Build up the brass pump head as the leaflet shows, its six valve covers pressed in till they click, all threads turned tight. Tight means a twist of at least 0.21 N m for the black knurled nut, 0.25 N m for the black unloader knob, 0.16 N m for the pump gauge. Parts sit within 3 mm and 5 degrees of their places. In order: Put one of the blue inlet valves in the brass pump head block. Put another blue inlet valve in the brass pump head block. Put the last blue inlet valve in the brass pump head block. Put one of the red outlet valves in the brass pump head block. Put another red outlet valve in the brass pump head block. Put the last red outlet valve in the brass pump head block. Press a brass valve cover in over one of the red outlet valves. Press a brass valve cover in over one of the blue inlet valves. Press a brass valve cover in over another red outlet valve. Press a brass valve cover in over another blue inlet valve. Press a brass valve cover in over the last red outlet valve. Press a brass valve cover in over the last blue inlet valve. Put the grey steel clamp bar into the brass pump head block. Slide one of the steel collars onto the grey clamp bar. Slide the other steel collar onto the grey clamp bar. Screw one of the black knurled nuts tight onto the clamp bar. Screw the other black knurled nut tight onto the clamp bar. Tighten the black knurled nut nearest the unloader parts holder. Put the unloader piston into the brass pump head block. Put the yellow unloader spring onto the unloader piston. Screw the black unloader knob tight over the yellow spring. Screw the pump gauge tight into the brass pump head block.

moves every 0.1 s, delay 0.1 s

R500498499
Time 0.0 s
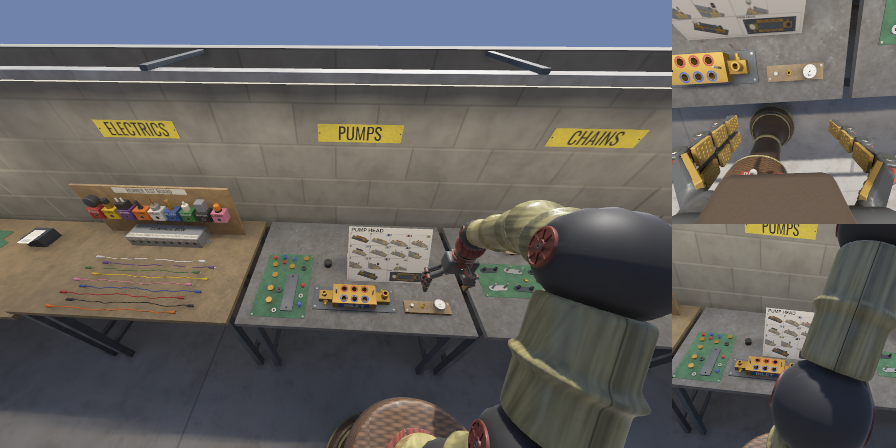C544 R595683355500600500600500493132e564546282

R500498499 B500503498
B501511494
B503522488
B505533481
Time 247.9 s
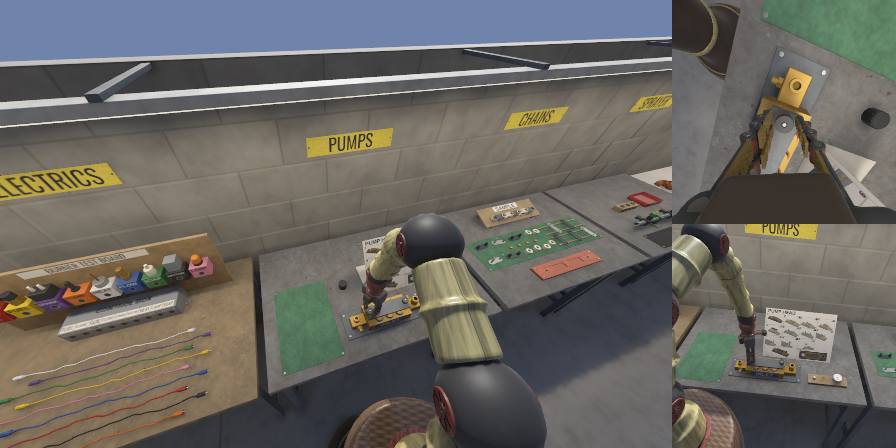C544 R536738361500600499427501568037e540576314

hold
hold
hold
hold
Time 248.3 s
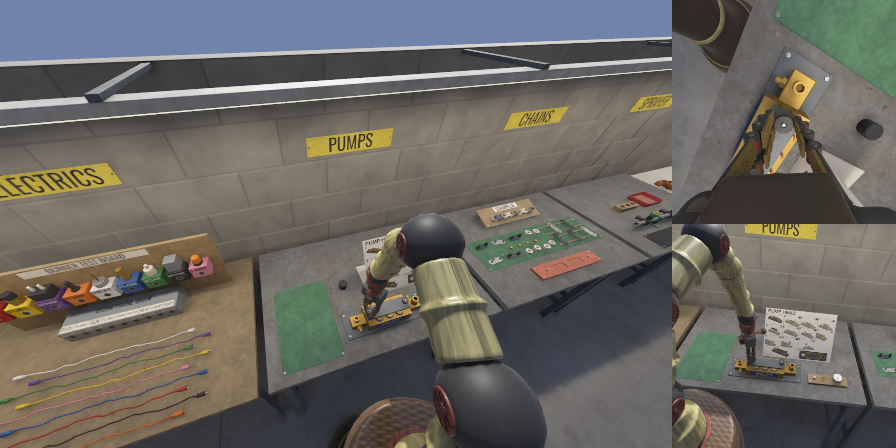C544 R536738361500600499425500567028e540576314

hold
hold
hold
R501498498500504500500
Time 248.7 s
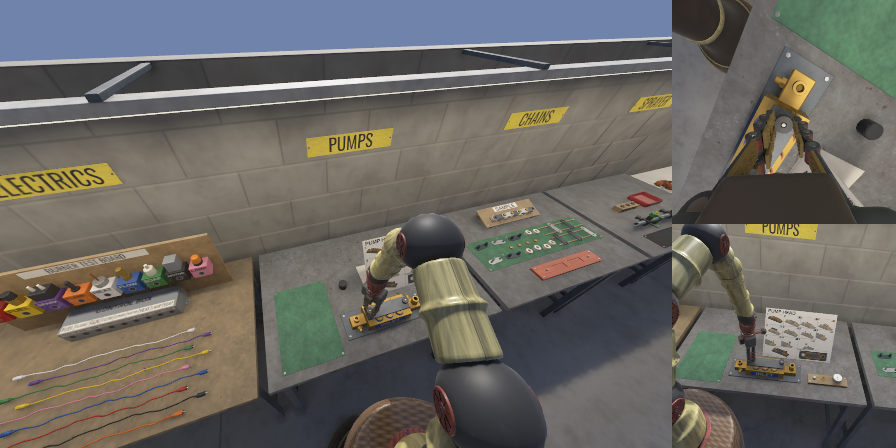C544 R536738361500600499426500567027e540576314

R502499498500524500500
R502499498500547500500
R502499498500560499500
R501499498500564499500
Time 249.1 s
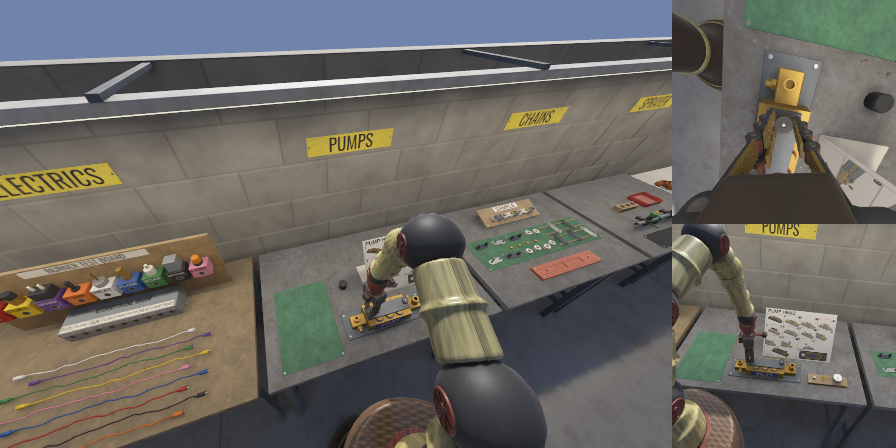C544 R536738361500600500470500595027e540575314

R501499498500564500500
R501499498500564500500
R501499498500564500500
R501499498500564500500
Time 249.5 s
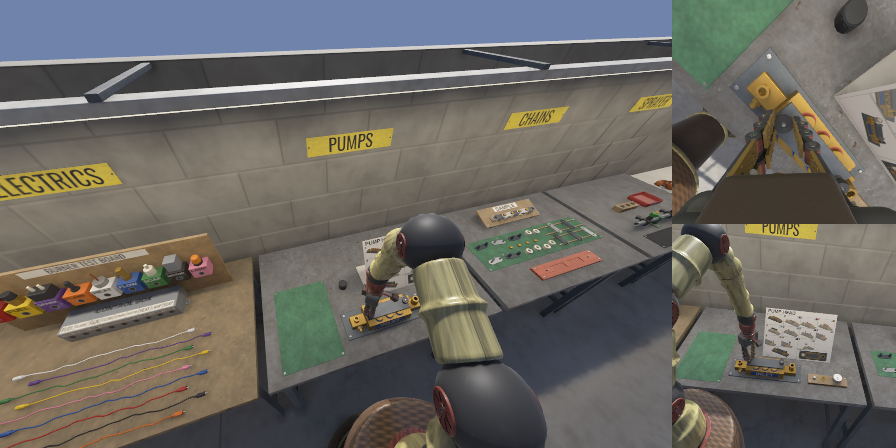C544 R536738361500600500555500583027e540576314

R501499498500564500500
R501499498500563500500
R501499497500563500500
R501499498500564500500
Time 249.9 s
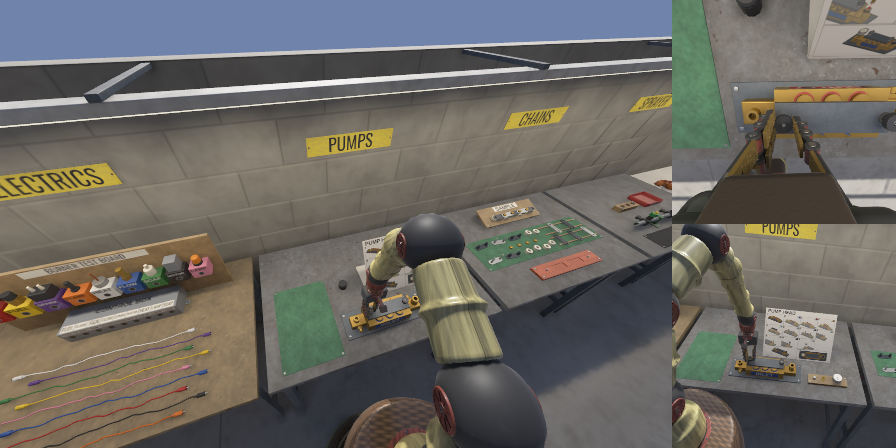C544 R536738361500600500600500509027e540576314

R501499498500564500500
R500499498500563500500
R500499498500563500500
R500499498500564500500
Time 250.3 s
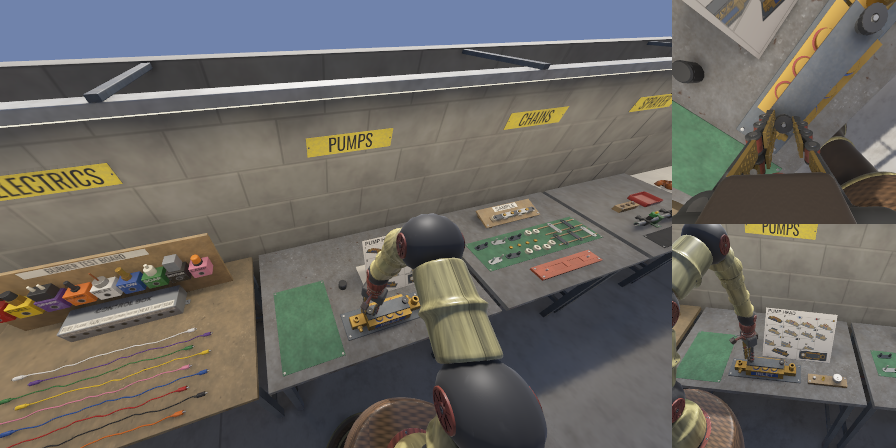C544 R536738361500600500570500429027e540576314

R500499498500564500500
R500499498500563500500
R500499499500563500500
R500499499500562500500
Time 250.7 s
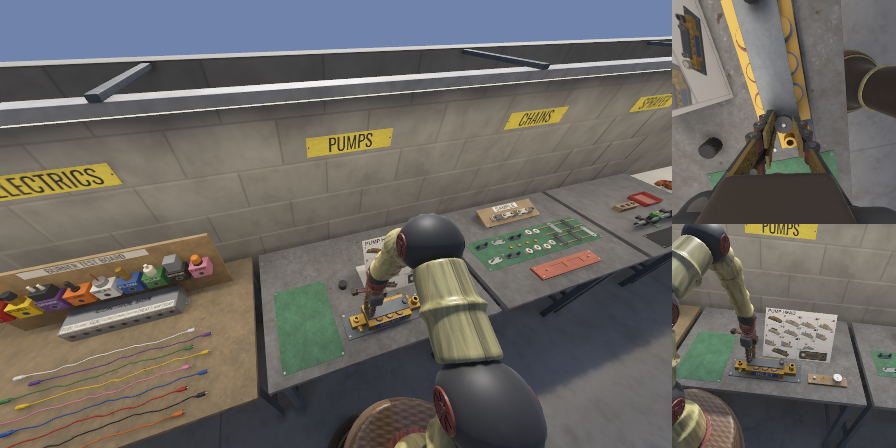C544 R536739361500600500489500401027e540576314

R500499499500553500500
R500499499500541500500
R501499499500530500500
R501498499500523500500
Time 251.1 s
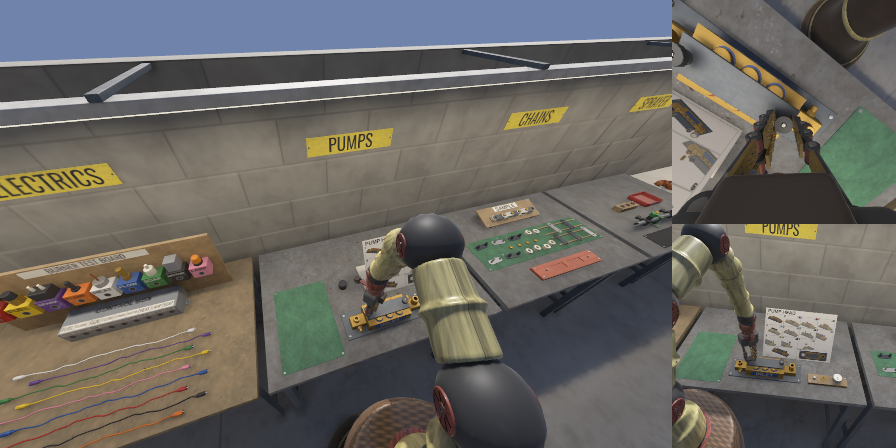C544 R536739361500600499434499425027e540576314

R501498499500514500500
hold
hold
R501498499500501500510
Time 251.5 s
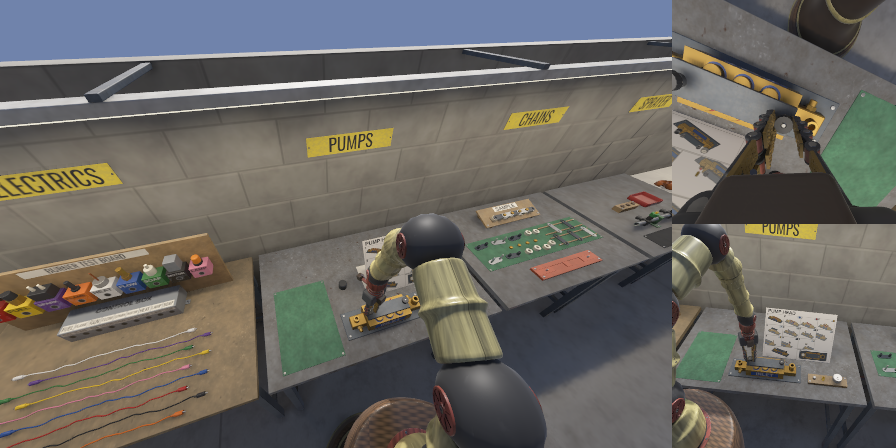C544 R536739361500600499425500433027e540576314

hold
hold
hold
hold
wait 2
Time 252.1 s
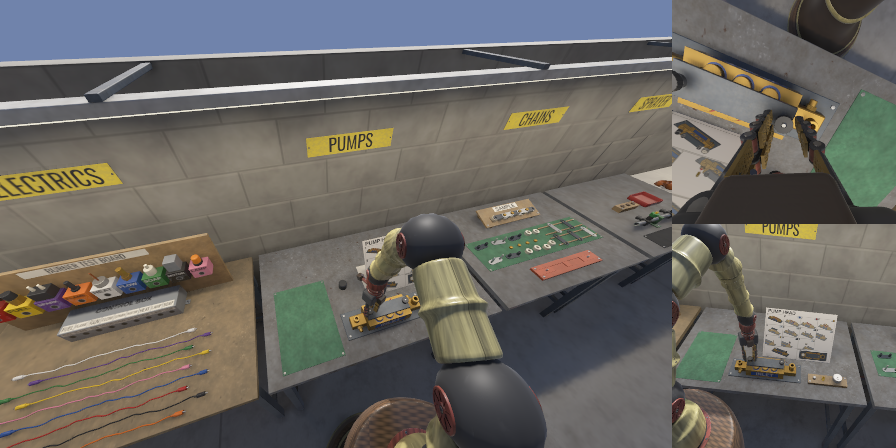C544 R536738361500600499425500434037e540576314

R500499499
hold
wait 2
R501490499
R502479499500499500503
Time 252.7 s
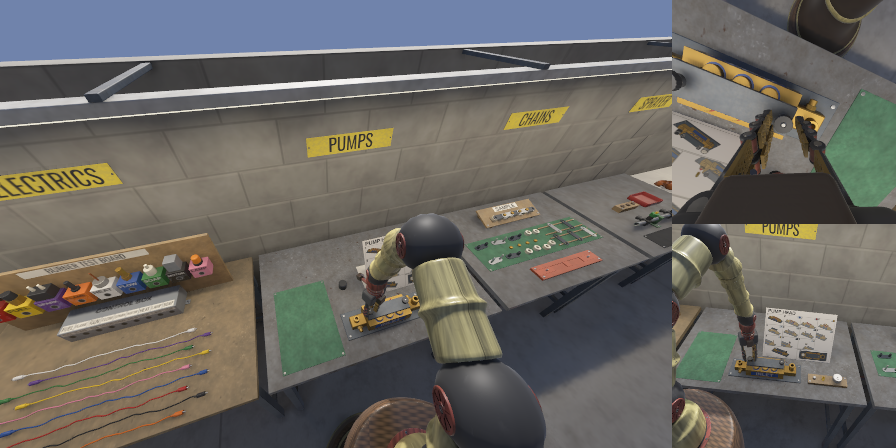C544 R536738361500600499425499434037e540575313

R506464501501494500500
R513456502500488500500
R529462508500479500500
R545477512500472500500
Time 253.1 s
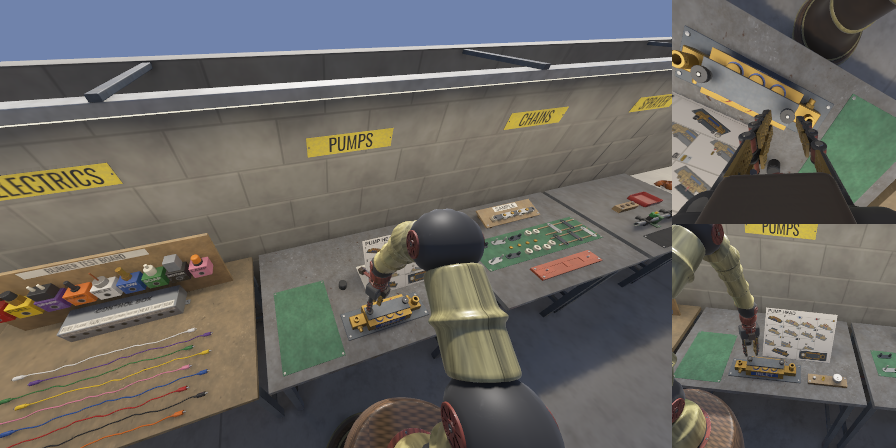C544 R542723363500600500436500423040e544566306

R555493516499467500500
R558502518499466500500
R557508517500466500500
R555510515500467500500
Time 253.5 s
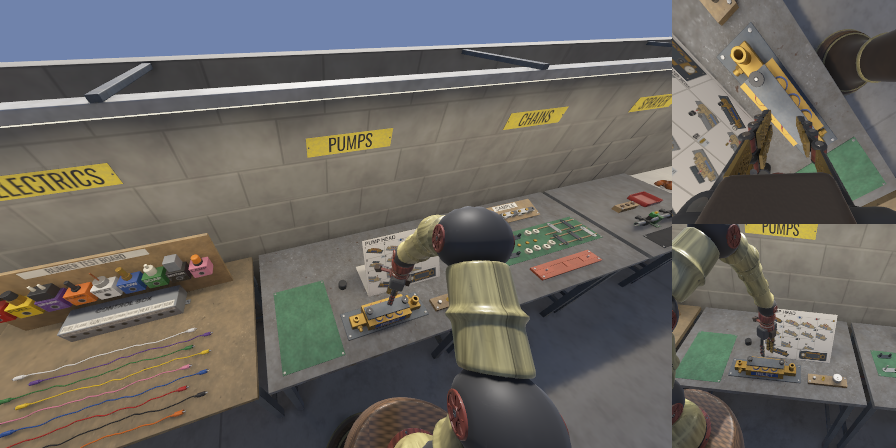C544 R563723370499600499478499402040e555568309

R546515511500471499500
R535519508501477499500
R519520504501486499500
R507515501
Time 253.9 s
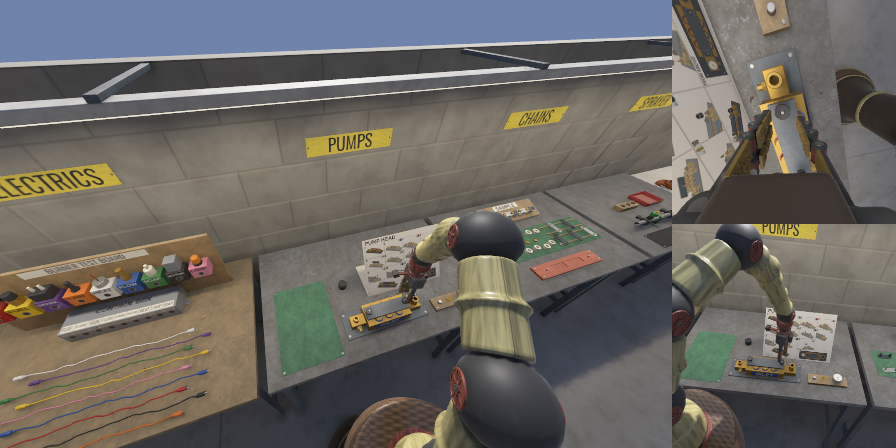C544 R578730374499600499510499401040e564575314

R500508499
hold
hold
hold
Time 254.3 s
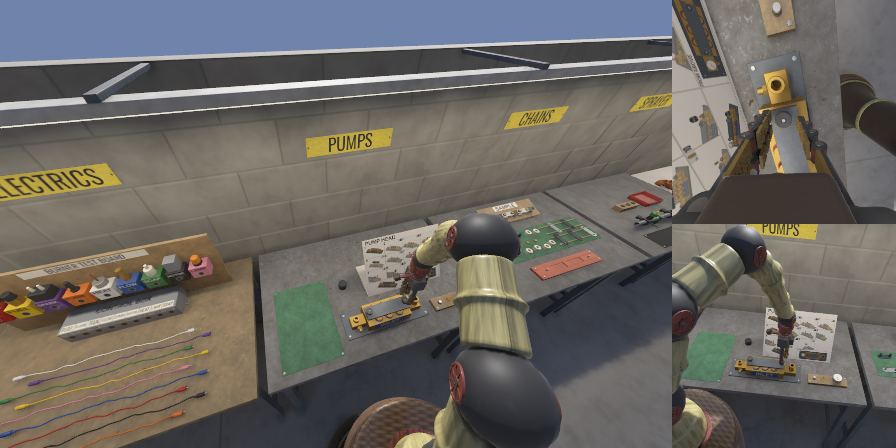C544 R578733374500600499511499401040e564577316

hold
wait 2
R499499499
hold
R499499499
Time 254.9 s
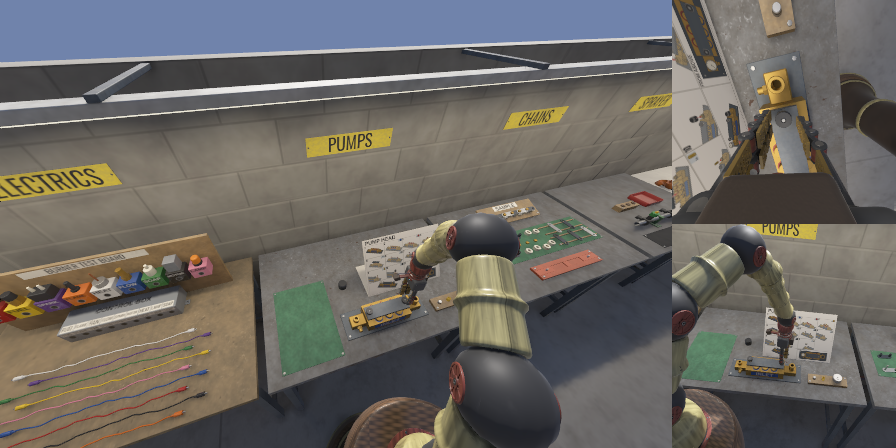C544 R578733374500600499511499401040e564577316

hold
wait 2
R501506499
R501514499
R500515499
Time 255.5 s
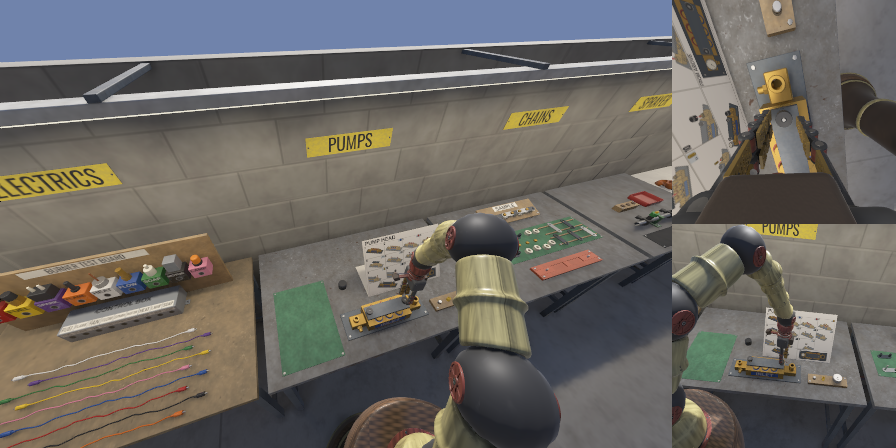C544 R578735374500600499511499401040e564579318

R500509500
R500503499
hold
hold
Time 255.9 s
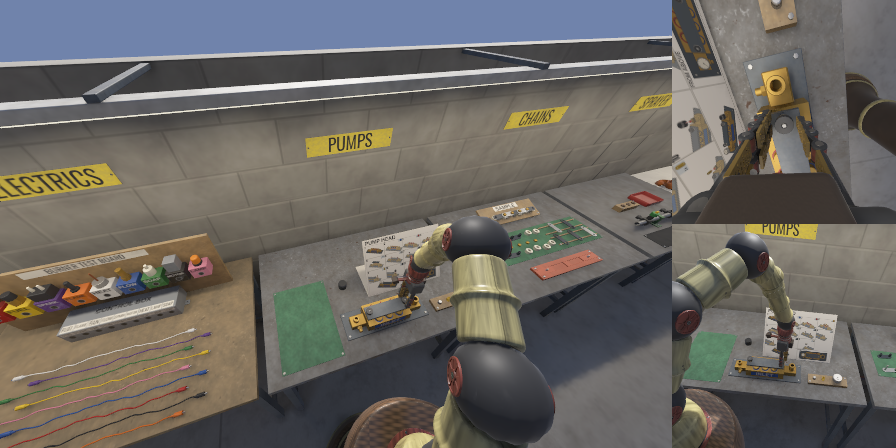C544 R578739374500600499511499401040e564581318

hold
hold
R500499500500500500460
hold
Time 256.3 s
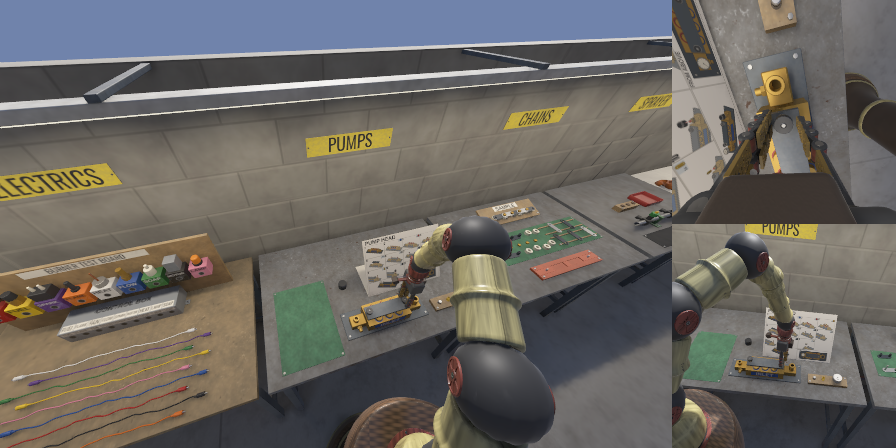C544 R578739374500600499511499401040e565581319

R500498499
hold
hold
hold
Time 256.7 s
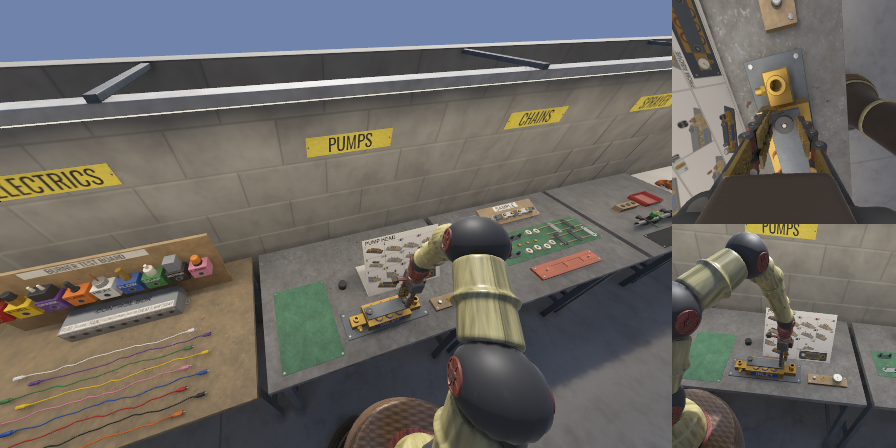C544 R578739374500600499511499401036e564581318

hold
hold
hold
hold
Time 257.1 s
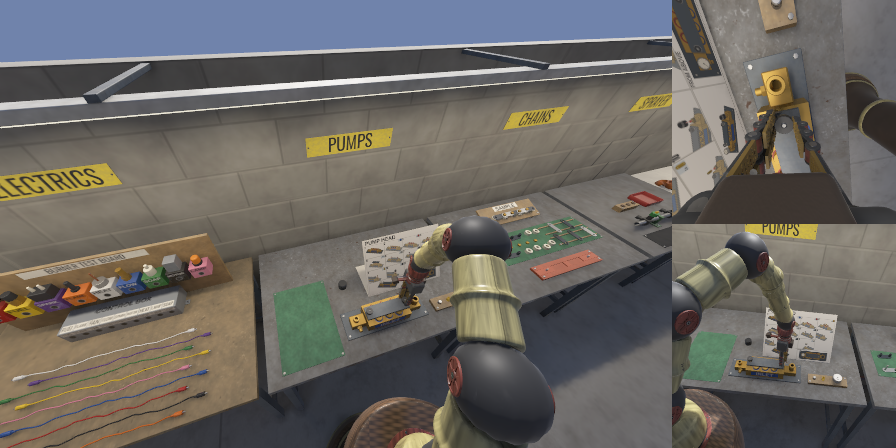C544 R578739374500600499511499401027e564581318

hold
hold
R500499499500508500500
R500499499500522500500
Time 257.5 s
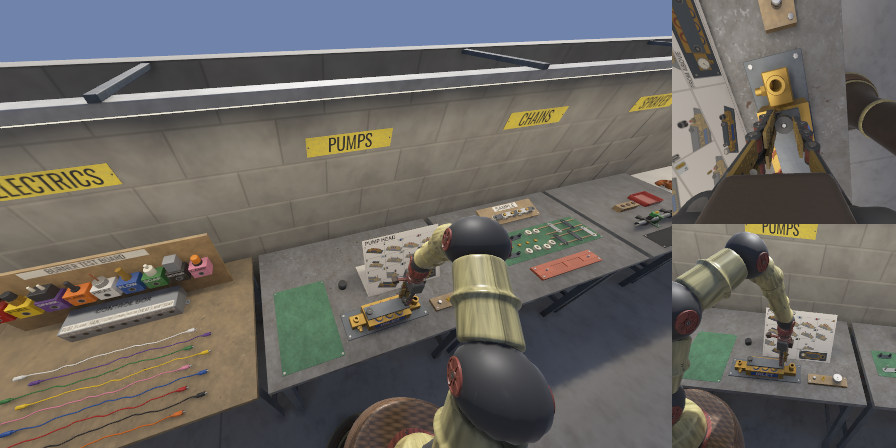C544 R578739374500600499510499401027e565581318

R500499499500534500500
R500499499500538500500
R500499499500538500500
R500499499500536500500
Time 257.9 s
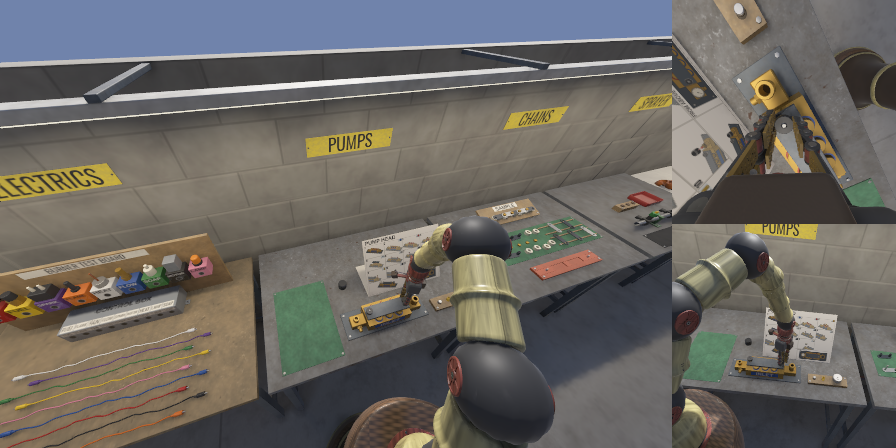C544 R578739374500600499466499406027e565581319

R500499499500532500500
R500499499500526500500
R500499499500518500500
R500499499500509500500
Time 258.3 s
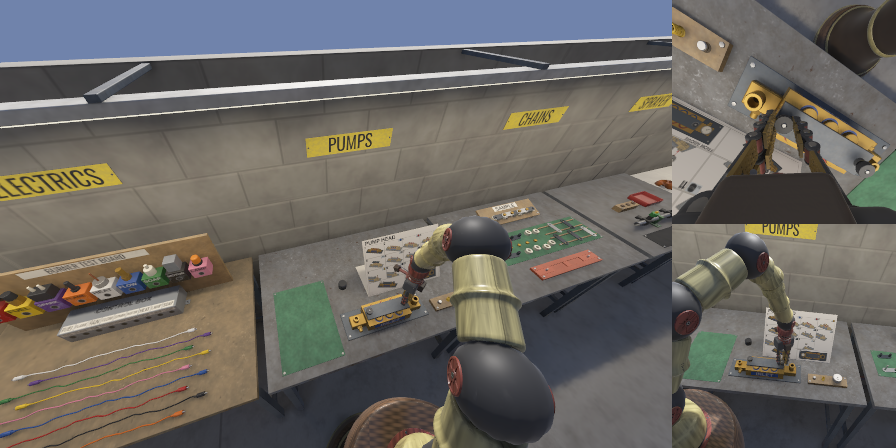C544 R578739374499600499431499428027e565581319

hold
hold
R500499499500506500500
R500499499500510500500
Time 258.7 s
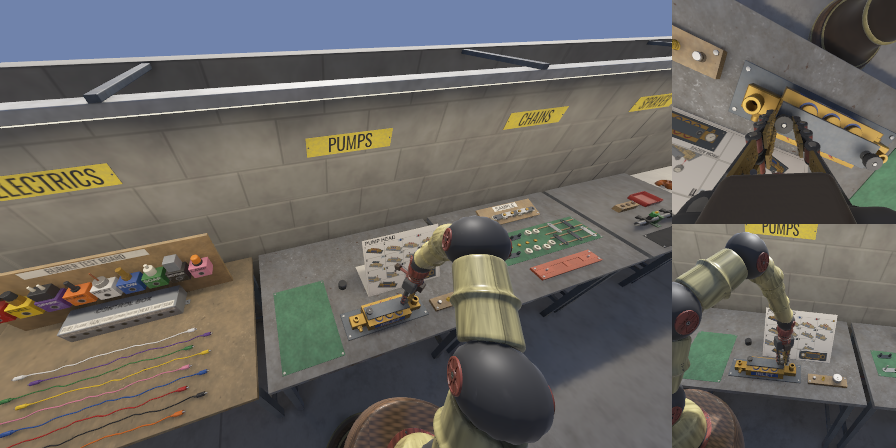C544 R578739374500600499428499431027e565581319

R501499499500508500500
hold
R501499499500502500500
hold
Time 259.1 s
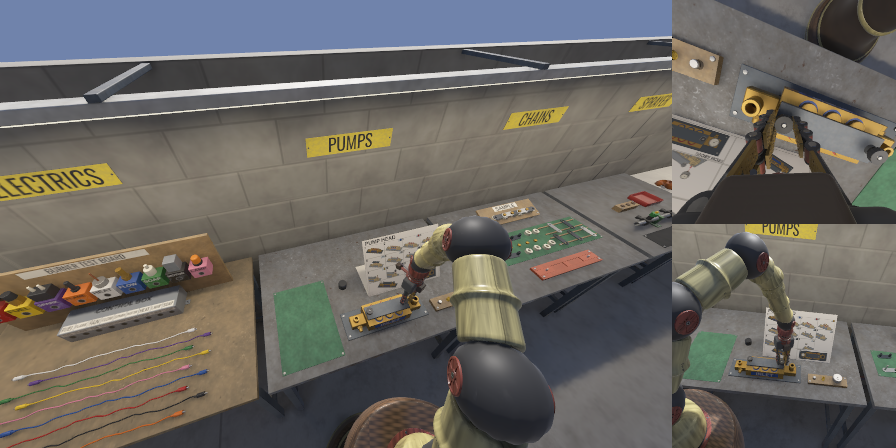C544 R578739374500600499423499437027e565581319

hold
R500499500500501500510
hold
Re500500506
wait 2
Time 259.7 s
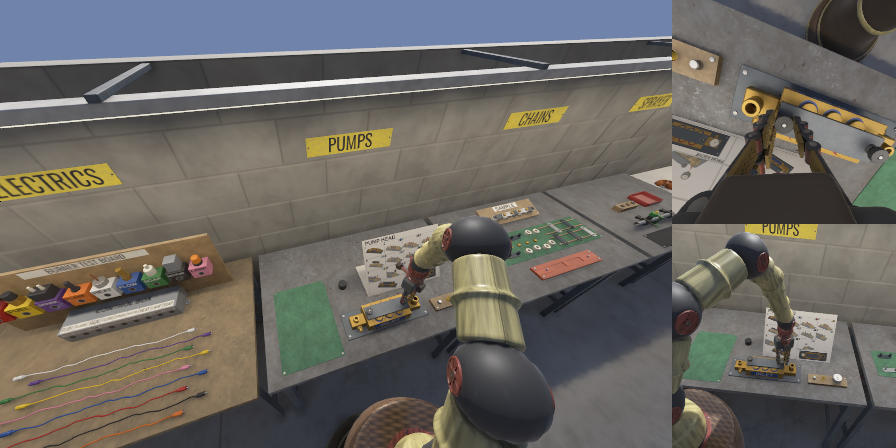C544 R578739374500600499422499437033e565581319

R500498498
hold
hold
hold
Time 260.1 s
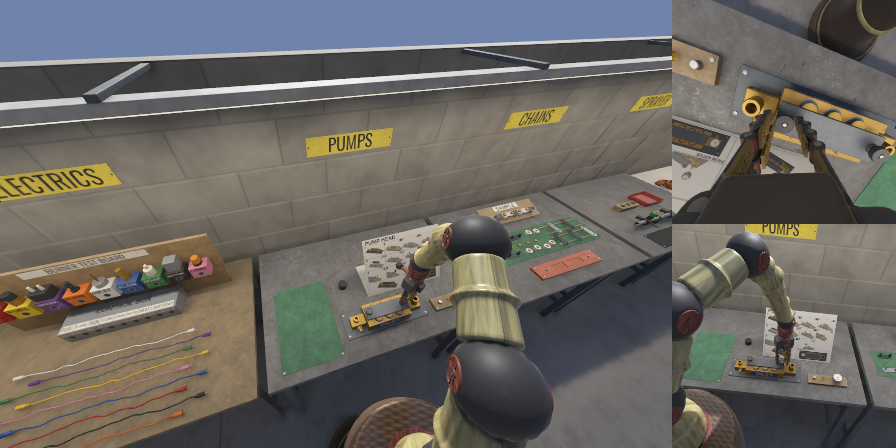C544 R578739374500600499422499438037e565581319

hold
R500490499
R501481499500498500493
R507471500501487499500
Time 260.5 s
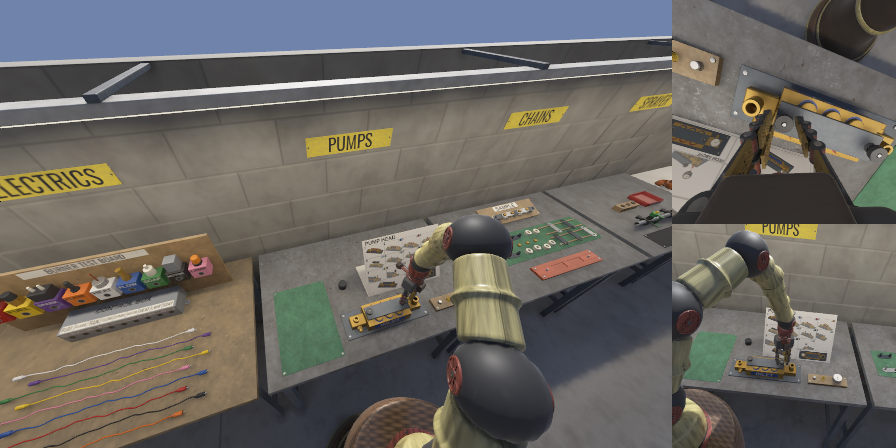C544 R578736374500600499422499437037e564579317

R514470500500474500500
R524479502500460500500
R532493504499452500500
R535504504499447500500
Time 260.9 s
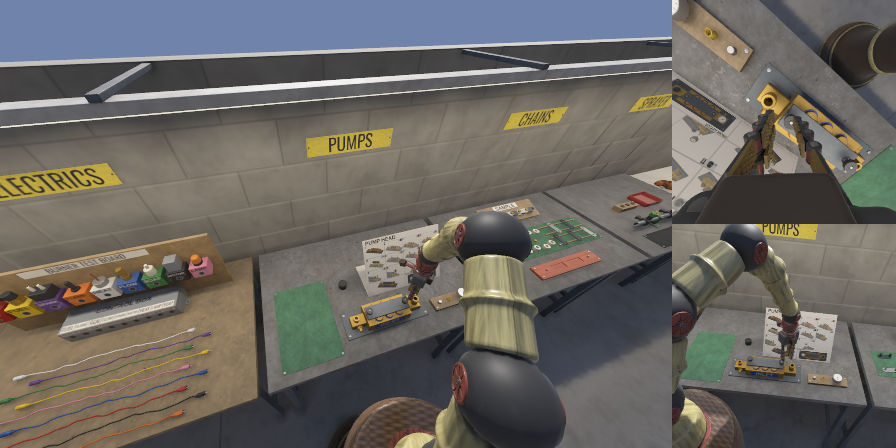C544 R586728375500600500462500407030e568575315

R535508505500446500500
R534509504500446500500
R533509502500446499500
R533509502500446499500
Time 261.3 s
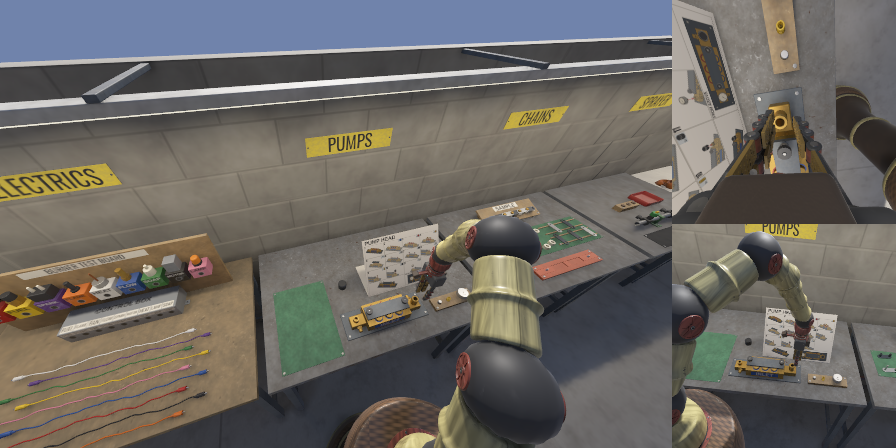C544 R600732377500600499536499407030e576580316

R533510503501446500500
R532511504500446500500
R533511504500446499500
R532511504500446499500
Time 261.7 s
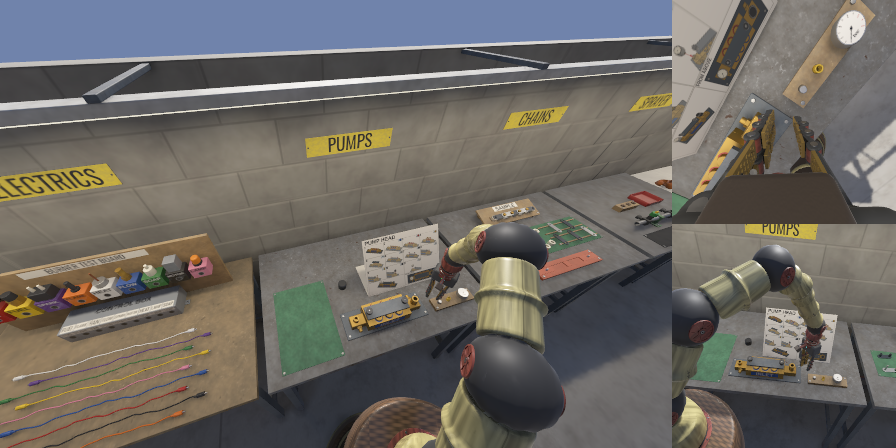C544 R613737379500600499590500457030e584587318

R530513503501447500500
R524516502501453500500
R517519501500462499500
R508518500500477499500
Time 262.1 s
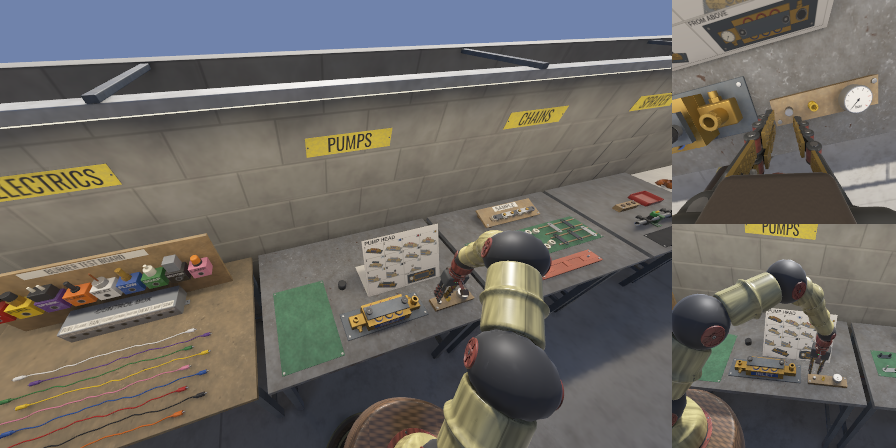C544 R624744380499600499598501521030e590595320

R501514500
R498507499
hold
hold
